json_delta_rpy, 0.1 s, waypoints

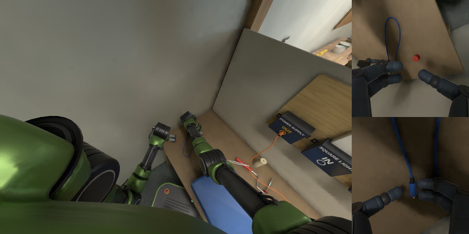R 576 13 12, 8 0 -100, 3 100 0, 24, tips 0 -21 129, 12 20 131, -12 20 131. L 422 161 120, 30 -37 -88, -12 90 -42, 24, tips 0 21 130, 12 -20 130, -12 -20 131. Base. Camera 102 22 884, 56 17 -81, 29 -96 0

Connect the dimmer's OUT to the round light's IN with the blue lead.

{"right": {"position": {"x": 0.4, "y": -8.2, "z": -10.0}, "rotation": {"roll": 0.1, "pitch": -0.1, "yaw": 0.0}, "thumb": {"thumb_x": 0.0, "thumb_y": 0.2, "thumb_z": 0.6}, "index": {"index_x": 0.0, "index_y": -0.3, "index_z": 0.0}, "middle": {"middle_x": 0.0, "middle_y": 0.5, "middle_z": -0.1}}, "left": {"position": {"x": -0.2, "y": -0.2, "z": -0.4}, "grip": 0.20, "thumb": {"thumb_x": 0.0, "thumb_y": 0.4, "thumb_z": -0.5}, "index": {"index_x": 0.0, "index_y": 0.0, "index_z": -0.1}, "middle": {"middle_x": 0.0, "middle_y": 0.0, "middle_z": 0.1}}, "base": {"forward": 0.1, "left": 0.0, "turn_left": 0.0}}
